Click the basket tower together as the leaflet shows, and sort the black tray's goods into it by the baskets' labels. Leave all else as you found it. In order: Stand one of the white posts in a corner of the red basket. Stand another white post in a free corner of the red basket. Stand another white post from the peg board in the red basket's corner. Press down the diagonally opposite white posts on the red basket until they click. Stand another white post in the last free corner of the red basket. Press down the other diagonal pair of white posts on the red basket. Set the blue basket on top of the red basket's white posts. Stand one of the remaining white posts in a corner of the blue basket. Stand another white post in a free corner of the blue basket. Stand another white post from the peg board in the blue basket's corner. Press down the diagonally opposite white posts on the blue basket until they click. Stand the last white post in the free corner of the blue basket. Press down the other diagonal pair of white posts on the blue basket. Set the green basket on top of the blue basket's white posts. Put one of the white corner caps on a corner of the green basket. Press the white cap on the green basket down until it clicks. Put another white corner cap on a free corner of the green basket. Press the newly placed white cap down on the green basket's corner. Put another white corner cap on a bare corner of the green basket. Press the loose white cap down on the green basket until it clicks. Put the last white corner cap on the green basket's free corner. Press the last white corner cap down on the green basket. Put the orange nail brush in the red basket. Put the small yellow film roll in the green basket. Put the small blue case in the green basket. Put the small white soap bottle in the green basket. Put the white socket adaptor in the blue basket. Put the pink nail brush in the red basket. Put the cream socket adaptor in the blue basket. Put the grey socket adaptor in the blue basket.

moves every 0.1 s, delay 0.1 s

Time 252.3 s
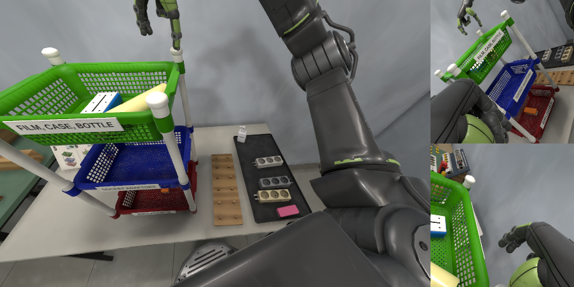C548 R466522357482598509419480555076t515502625i524592626m506592626r490540566l479539559e552530333 L381548235519595525441531425000t521456580i517452624m506456574r490460566l478461559e384562163 E478548

R538539529499519499500
R535543527499519499500
R533545525500518499500
R532547525500518500500
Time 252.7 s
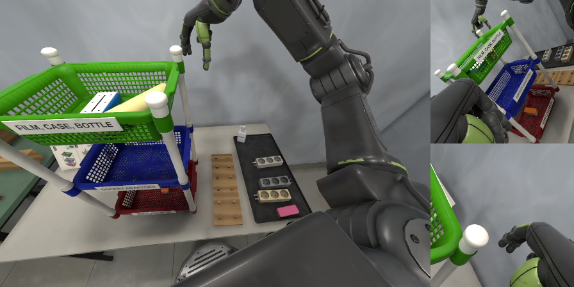C548 R483539370486598513439481577076t515502625i524592626m506592626r490540566l479539559e567540332 L380548234519595524441531425000t521456580i517452624m506456574r490460566l478461559e384562163 E478548

R531547524500518500500e524520493
R531548523500518499500e522517492
R532548523500518499500
R531548523500518500500
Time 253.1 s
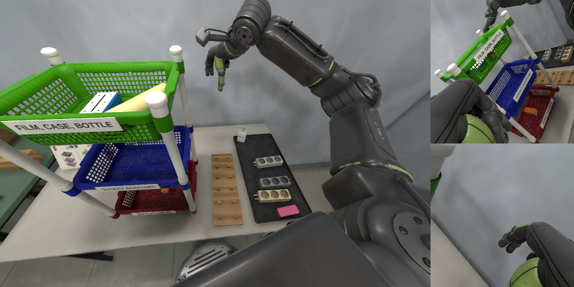C548 R497561381491598516462482591076t515502625i524592626m506592626r490540566l479539559e578549329 L380548234519595525441531425000t521456580i517452624m506456574r490460566l478461559e384562163 E478548

R531548523500518500500
R530549522500518500500
R530549522500518499500
R531550522500517499500
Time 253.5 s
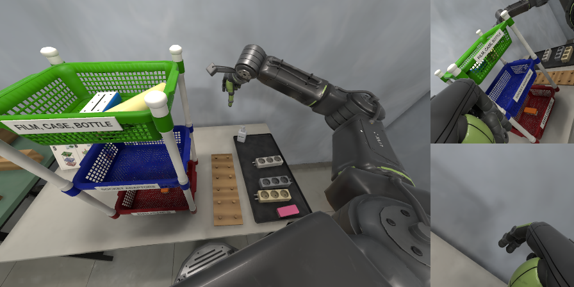C548 R511583391496598517488482598076t515502625i524592626m506592626r490540566l479539559e583558327 L380548234519595525441531425000t521456580i517452624m506456574r490460566l478461559e384562164 E478548

R530550521500517500500e502514497
R530550521500518500500
R529549521500518500500
R529552520500517499500
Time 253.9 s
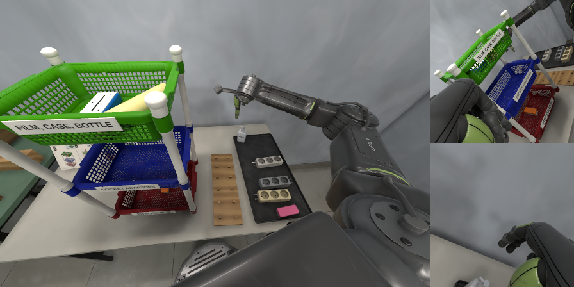C548 R524605401501599517515483597076t515502625i524592626m506592626r490540566l479539559e584565325 L380548234519595524441531425000t521456580i517452624m506456574r490460566l478461559e384562163 E478548

R527551519500512499500
R525550517500507500500
R521545513501504500500e494514499
R515537509501501500500
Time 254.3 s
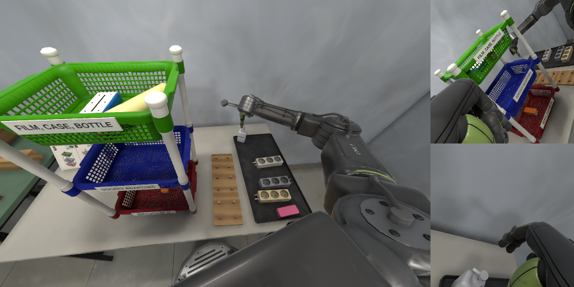C548 R537629410506599516533483593076t515502625i524592626m506592626r490540566l479539559e580574325 L380548234519595524441531425000t521456580i517452624m506456574r490460566l478461559e384562163 E478548

R508521504
R502507501
hold
hold
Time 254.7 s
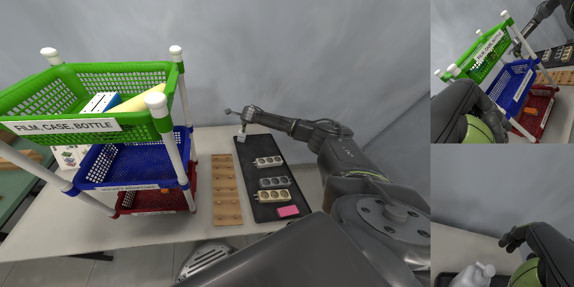C548 R541639412506599516534483593076t515502625i524592626m506592626r490540566l479539559e579577325 L380548234519595524441531425000t521456580i517452624m506456574r490460566l478461559e384562163 E478548

R501498499
hold
R502498499
hold
hold
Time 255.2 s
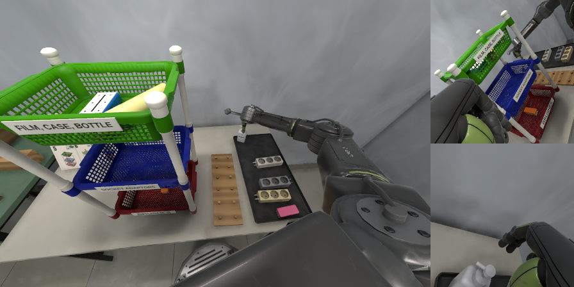C548 R541639412506598516534483593076t515502625i524592626m506592626r490540566l479539559e579577325 L380548234519595524441531425000t521456580i517452624m506456574r490460566l478461559e384562163 E478548

R501499499
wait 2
Rt500503500i500496500m500495500
hold
Rt500503500i500496500m500495500
Rt500503500i500496500m500495500
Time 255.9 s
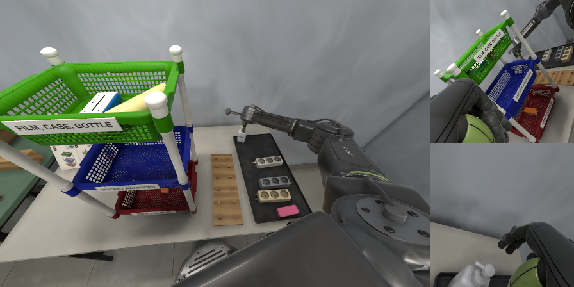C548 R541639412506598516534483593070t515504625i524589626m506588626r490540566l479539559e579577325 L380548234519595524441531425000t521456580i517452624m506456574r490460566l478461559e384562163 E478548

Rt500503500i500496500m500495500
Rt500503500i500496500m500495500
Rt500503500i500496500m500495500
Rt500503500i500496500m500494500
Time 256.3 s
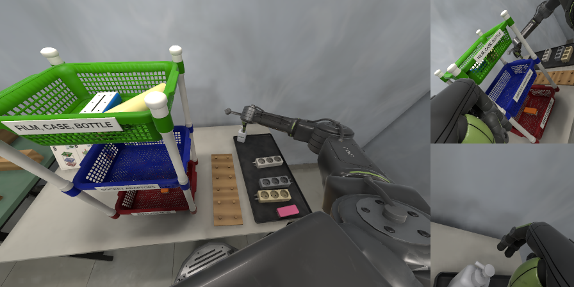C548 R541639412506598516534483593062t515507625i524585626m506583626r490540566l479539559e579577325 L380548234519595524441531425000t521456580i517452624m506456574r490460566l478461559e384562163 E478548

Rt500503500i500495500m500494500
Rt500503500i500495500m500494500
Rt500504500i500495500m500494500
Rt500504500i500495500m500494500
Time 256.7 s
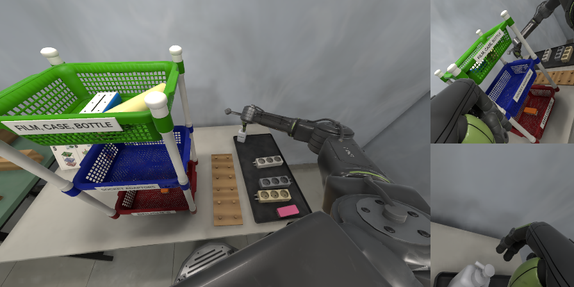C548 R541639412506598516534483593052t515510625i524579626m506575626r490540566l479539559e579577325 L380548234519595524441531425000t521456580i517452624m506456574r490460566l478461559e384562163 E478548

Rt500504500i500494500m500494500
Rt500505500i500494500m500494500
Rt500505500i500494500m500494500
Rt500506500i500494500m500494500
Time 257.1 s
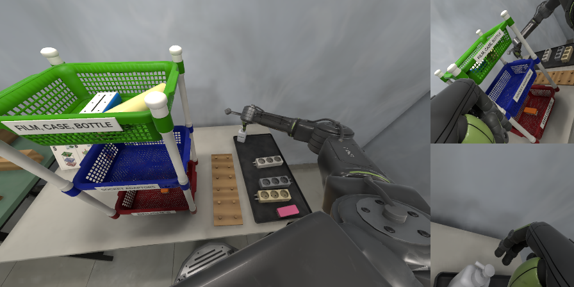C548 R541639412506598516534483593040t515515625i524572626m506568626r490540566l479539559e579577325 L380548234519595524441531425000t521456580i517452624m506456574r490460566l478461559e384562163 E478548

Rt500506500i500494500m500494500
Rt500506500i500494500m500494500
Rt500506500i500494500m500494500
Rt500506500i500494500m500494500
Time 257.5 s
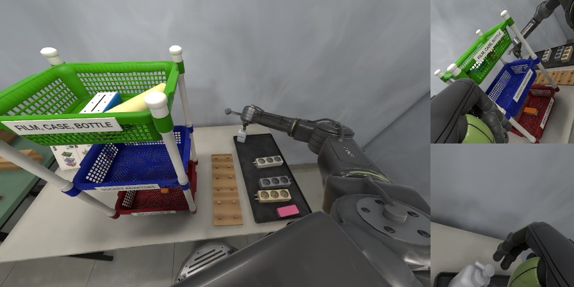C548 R541639412506598516534483593026t515522625i524565626m506560626r490540566l479539559e579577325 L380548234519595524441531425000t521456580i517452624m506456574r490460566l478461559e384562163 E478548

Rt500506500i500494500m500494500
Rt500507499i500493499m500494499
Rt500507499i500493499
Rt500506500i500494500
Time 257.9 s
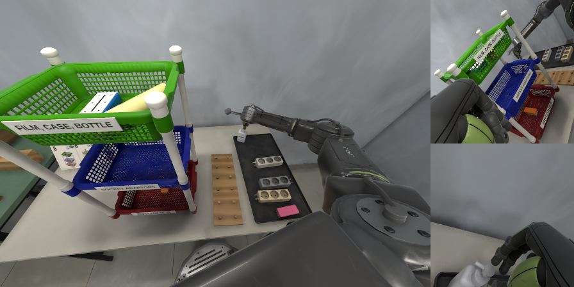C548 R541639412506598516534483593011t515529625i524557626m506553626r490540566l479539559e579577325 L380548234519595524441531425000t521456580i517452624m506456574r490460566l478461559e384562163 E478548

Rt500504500i500496500m500499500
Rt500504500i500497500
Rt500505500
Rt500505500
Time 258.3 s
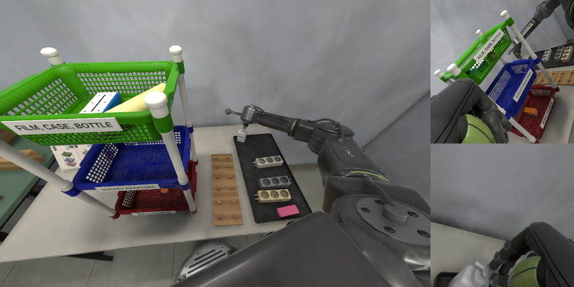C548 R541639412506598516534483593001t515535624i524551625m506551625r490540566l479539559e579577325 L380548234519595524441531425000t521456580i517452624m506456574r490460566l478461559e384562163 E478548

Rt500505500
hold
R501498500t500504498i499497499m500498499r500500499
Rt501509496i498495498m500495497r500500497l500501498
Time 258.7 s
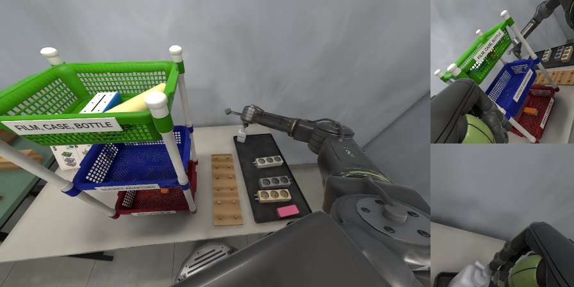C548 R541639412506598516534483593000t515540625i524551626m506551625r490540566l479539559e579577325 L380548234519595524441531425000t521456580i517452624m506456574r490460566l478461559e384562163 E478548

R501506499t501514494i498493497m499493496l501500497
R502520499500501500500t500505499i499497499m499497499r500500497l501501497
R503532498r500500497l501501497
R504545498t501507498i498494498m500495498r500500497l500500498
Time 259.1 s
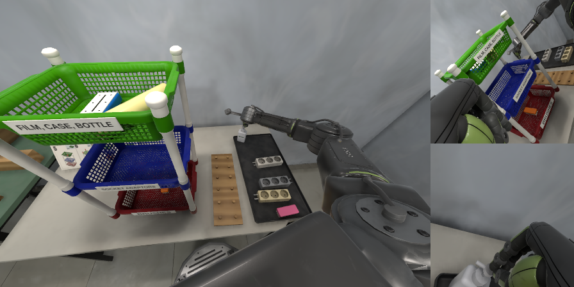C548 R541640413506598518534481592000t515545622i524550625m506550625r490540563l479539557e578578326 L380548235519595525441531425000t521456580i517452624m506456574r490460566l478461559e384562164 E478548

R505555500497501499500t502508497i498492497m500492496r500500497l500500498
R502506508499500500500r500501497l500500498
R501506506l500501498
Rr500501498l500501498 L501499503
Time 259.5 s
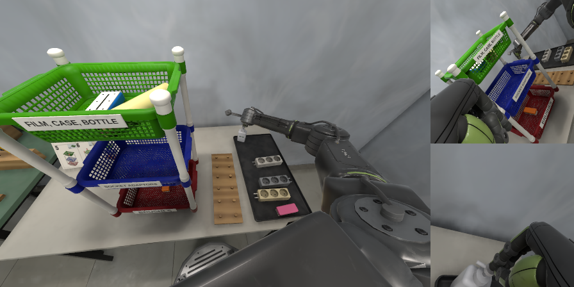C547 R542640415505598520535480592000t515546622i524550625m507551626r490540559l479540554e578579327 L381548236519595525441531425000t521456580i517452624m506456574r490460566l478461559e384562166 E478548

Rr500501498l500501498
hold
Rr500501499l500501499
R501506500r500501499
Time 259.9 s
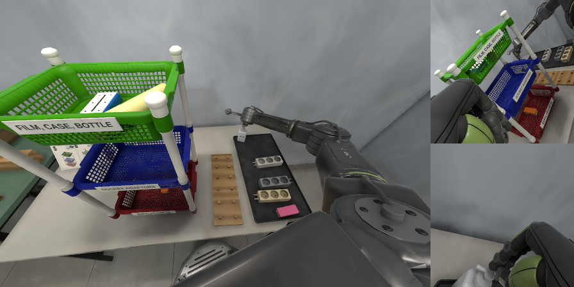C548 R541640415505598520535479591000t515547622i525550626m507551625r490541557l478541552e578579325 L380548234519595525441531425000t521456580i517452624m506456574r490460566l478461559e384562164 E478548

R501505500t501507497m499494496
R501504500i498494497m498494497r500501499
R501503499t502506497
R501502499i498494498
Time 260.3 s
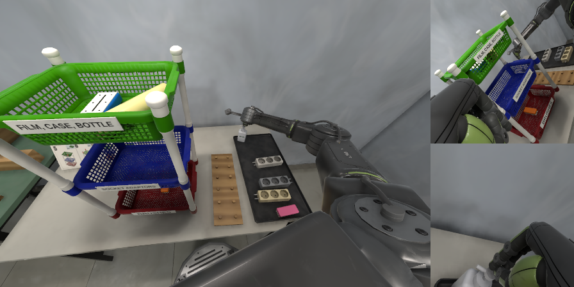C548 R541640414505598520535480592000t515547622i525550625m506550625r490542556l478542551e578579325 L380548234519595525441531425000t521456580i517452624m506456574r490460566l478461559e384562164 E478548

R501500499t502505497i498495498m500496497
R501496499t501493501i501505501m501506501r500499502l500500501
R501493499t500473503i502524503m501526503r500499504l501498505
R501493499t500462502i501534502m501532502r500498508
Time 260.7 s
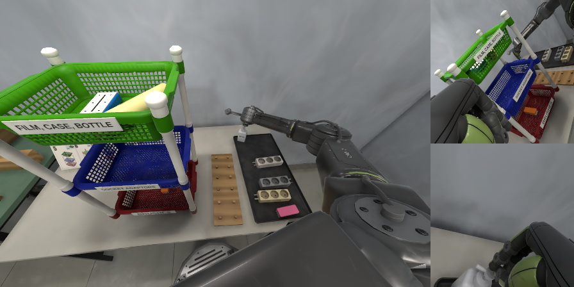C548 R541639414505598519535480592000t515545621i525551625m504550624r490542556l478542551e579579324 L380548234519595524441531425000t521456580i517452624m506456574r490460566l478461559e384562163 E478548

Rt499467501i500526500l501498506
R502498499i498517498m501516499
R502499498499500500500t500494500i498507498r500500502
Rm500504499r500500502l500500502
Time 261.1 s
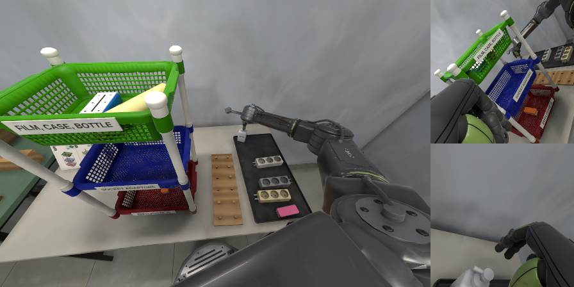C548 R541638414505598519535480592060t515508624i526583627m506582627r490540564l479539558e579578324 L380548234519595524441531425000t521456580i517452624m506456574r490460566l478461559e384562163 E478548

R501499499m500501499
hold
R502499498499500500500i500499500
hold
hold
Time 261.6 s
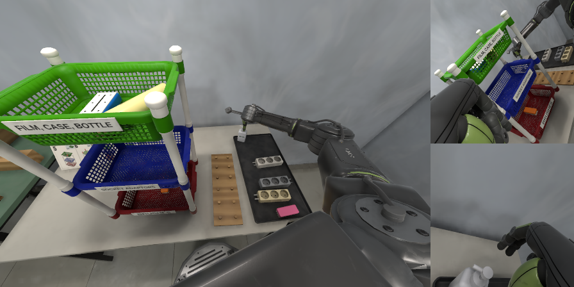C548 R541638413505598518535482592065t515507624i524587626m506586625r490540566l479539560e579578324 L380548234519595524441531425000t521456580i517452624m506456574r490460566l478461559e384562163 E478548

R501499498
R501499498499501499500
hold
R500499499
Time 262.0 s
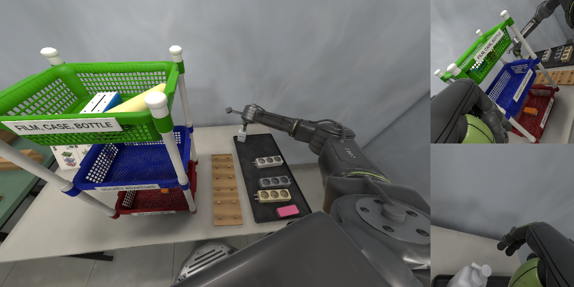C548 R542638412506598517535482592065t515507624i524586626m506586625r490540566l479539560e579578324 L380548234519595524441531425000t521456580i517452624m506456574r490460566l478461559e384562163 E478548

R502499498
hold
hold
R501499499499500500500
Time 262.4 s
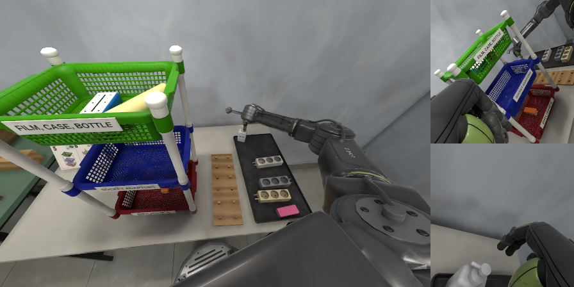C548 R542638412506598517535482592065t515507624i524586626m506586625r490540566l479539560e580578324 L380548234519595524441531425000t521456580i517452624m506456574r490460566l478461559e384562163 E478548

hold
hold
R501501499t500503501m500499500
R501514500500498500500t500506501i500496500m500495500
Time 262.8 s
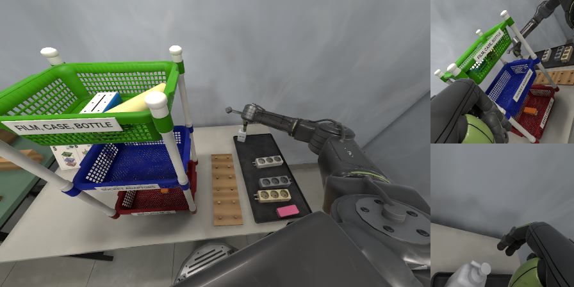C548 R542638412506599516535483592065t515507624i524586626m506586625r490540566l479539560e580578324 L380548234519595524441531425000t521456580i517452624m506456574r490460566l478461559e384562163 E478548

R501528501500497500500t500506500
R501535501500496500500m500495500
R501533502501496500500t500503500i500495500m500495500e491511500
R501527501t500504500m500495500
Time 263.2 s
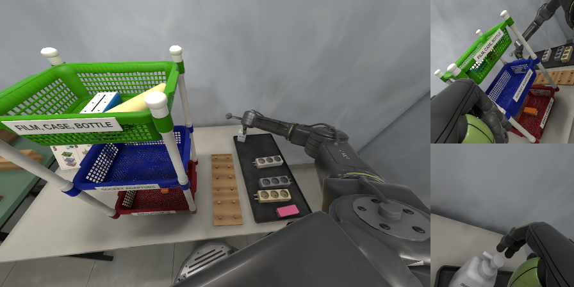C548 R542648412506599516532483593054t515513624i524582626m506582625r490540566l479539560e577582324 L380548234519595524441531425000t521456580i517452624m506456574r490460566l478461559e384562163 E478548

R501519500i500495500m500495500
R501511499t500504500i500494500m500495500 L501499499
Rt500504500i500494500m500495500
Rt500504500i500494500m500495500
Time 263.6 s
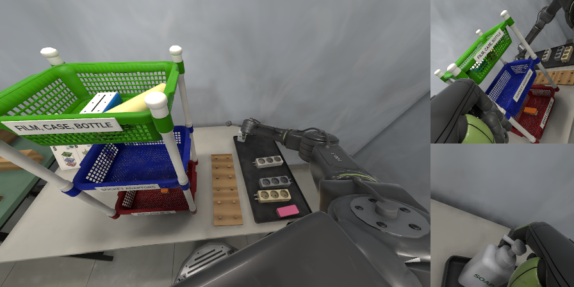C548 R542658413506598516530483594044t515517625i524577626m506575625r490540566l479539560e574585324 L380548234519595524441531425000t521456580i517452624m506456574r490460566l478461559e384562163 E478548

Rt500504500i500494500m500495500
Rt499504500i500493500m500495500
R501499499t499505500i500493500m500495500
Rt500503499i499497499m500499499
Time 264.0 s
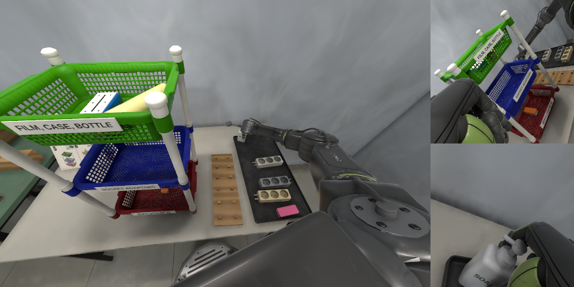C548 R542658413506598517530483594034t515520625i524570626m506570626r490540566l479539560e574585324 L380548234519595524441531425000t521456580i517452624m506456574r490460566l478461559e384562163 E478548

Rt501509498i499496498m500497498r500500499l500500498
Rt502515497i499494498m500495498r500500497l501500497
Rt502516497i499493498m500494498
Ri499492498m500493498r500500497l501501497
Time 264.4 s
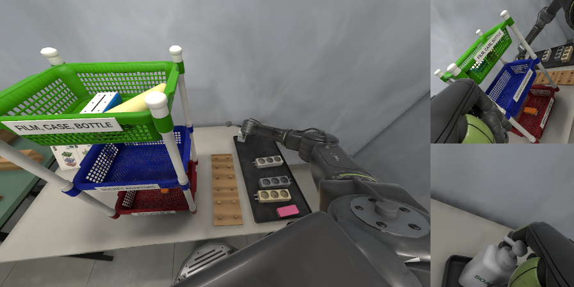C548 R542658413506598516530483594032t515522624i524568625m506569625r490540564l479539558e574585324 L380548234519595524441531425000t521456580i517452624m506456574r490460566l478461559e384562163 E478548

R500499500r500500497
Rl500500498
Rr500500497l500500498
hold
Rr500501497l500501498
R501496499
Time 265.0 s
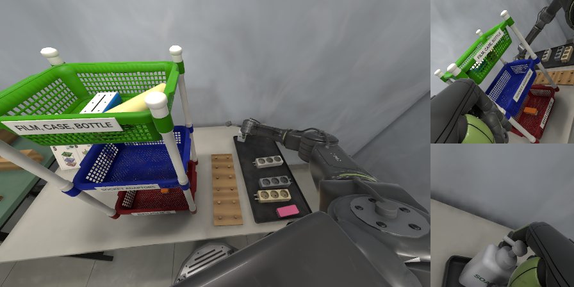C548 R542658413506598516530483594031t515522624i524568625m506568625r491540559l479540554e574585324 L380548234519595524441531425000t521456580i517452624m506456574r490460566l478461559e384562163 E478548

R501488499
R500476498500498501500r499501498l500501498
R498465495500494501500
R497454491500491500500
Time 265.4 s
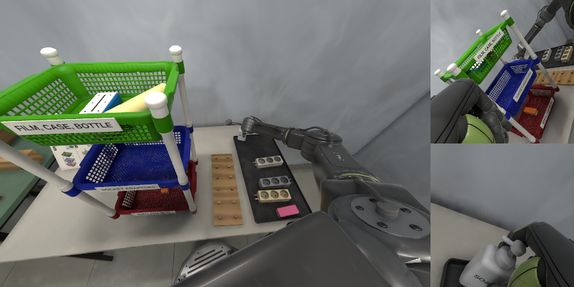C548 R542653412505599516529483594031t515522624i524568625m506568625r490541557l479541552e577583323 L380548234519595524441531425000t521456580i517452624m506456574r490460566l478461559e384562163 E478548

R493446487500489500500e526475494
R490442483500488500500e525471494
R489442480500488500500
R488442478500488500500
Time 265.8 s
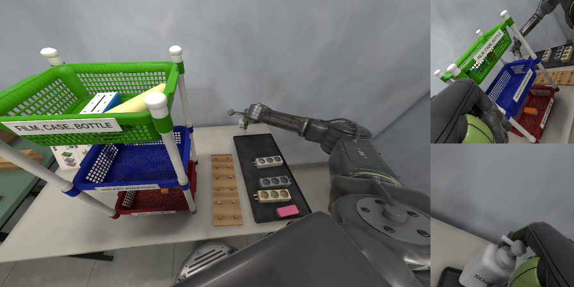C548 R538631407502598517514482598031t515522624i524568625m506568625r490542556l478542551e587573321 L380548234519595524441531425000t521456580i517452624m506456574r490460566l478461559e384562163 E478548

R486441478500488500500
R485442478499488500500
R485442477499488500500
R485443477500488500500
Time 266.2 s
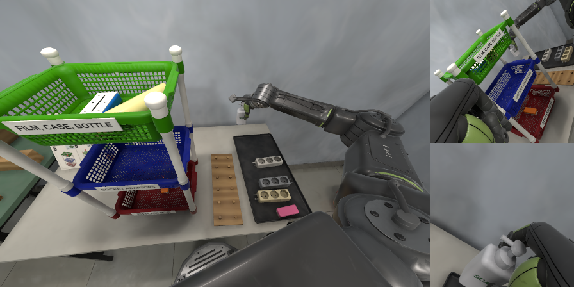C548 R532606398499598518496482598031t515522624i524568625m506568625r490542556l478542551e594564318 L380548234519595524441531425000t521456580i517452624m506456574r490460566l478461559e384562163 E478548

R483443477500488500500e504481499
R483443476499488500500
R482444476499488500500
R481445476500488500500
